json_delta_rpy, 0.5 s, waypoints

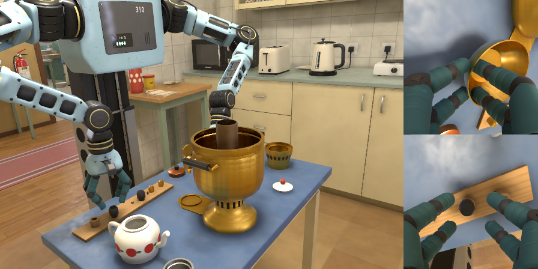R 263 -249 76, 0 0 -100, -33 -94 0, 33, tips 19 -24 131, 19 25 131, -19 25 131, -19 -25 131. L 352 80 56, 17 -47 -87, 30 -82 50, 0, tips 18 7 130, 19 -8 131, -19 -7 130, -19 8 130. Base. Camera 910 -619 476, -62 72 -33, 77 64 -6

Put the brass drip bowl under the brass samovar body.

{"right": {"position": {"x": 0.3, "y": -0.2, "z": 0.3}, "grip": 0.30, "thumb": {"thumb_x": 0.0, "thumb_y": -0.9, "thumb_z": 0.7}, "index": {"index_x": 0.0, "index_y": 0.2, "index_z": 0.8}, "middle": {"middle_x": 0.0, "middle_y": -0.4, "middle_z": -0.1}, "ring": {"ring_x": 0.0, "ring_y": -0.1, "ring_z": -0.1}}, "left": {"position": {"x": 2.5, "y": -83.6, "z": -5.1}, "rotation": {"roll": -0.5, "pitch": 0.2, "yaw": -4.5}, "thumb": {"thumb_x": 0.4, "thumb_y": -14.4, "thumb_z": -7.7}, "index": {"index_x": 0.0, "index_y": 22.5, "index_z": -13.0}, "middle": {"middle_x": 0.0, "middle_y": 22.0, "middle_z": -12.2}, "ring": {"ring_x": 0.0, "ring_y": -20.9, "ring_z": -11.9}}, "base": {"forward": 0.4, "left": 0.1, "turn_left": 0.0}}
